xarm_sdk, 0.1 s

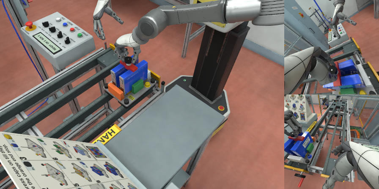R 563 -229 173, -25 46 -85, 96 -1 -29, 104, tips 9 -10 133, 25 112 135, 7 113 135, -11 113 131. L 642 3 188, 1 1 -100, -40 92 0, 25, tips 15 -29 134, 26 -69 135, 7 -70 135, -11 -47 60. Base. Camera 1049 573 815, -41 -48 -78, -77 64 0
right.set_servo_cartesian([562.9, -229.0, 172.9, -160.9, -26.1, 80.5])
right.set_gripper_position(850)
right.move_thumb(8.8, -9.9, 133.1)
right.move_index(24.9, 112.2, 134.9)
right.move_middle(6.5, 112.7, 135.3)
right.move_ring(-11.4, 113.1, 131.3)
left.set_servo_cartesian([642.3, 2.6, 188.0, 179.8, 0.7, -156.6])
left.set_gripper_position(202)
left.move_thumb(15.0, -28.8, 134.0)
left.move_index(25.8, -68.9, 135.2)
left.move_middle(6.6, -70.4, 135.4)
left.move_ring(-10.8, -46.9, 60.2)
base.move(0.0, 0.0, 0.0)

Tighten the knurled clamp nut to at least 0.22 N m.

right.set_servo_cartesian([563.9, -228.2, 172.7, -160.9, -26.0, 80.5])
left.set_servo_cartesian([644.1, 3.7, 188.6, 179.6, 0.0, -177.5])
left.set_gripper_position(83)
left.move_thumb(16.0, -47.8, 128.0)
left.move_index(24.5, -61.1, 133.0)
left.move_middle(6.1, -60.0, 131.5)
left.move_ring(-10.8, -46.3, 60.3)
base.move(0.0, -0.1, 0.0)
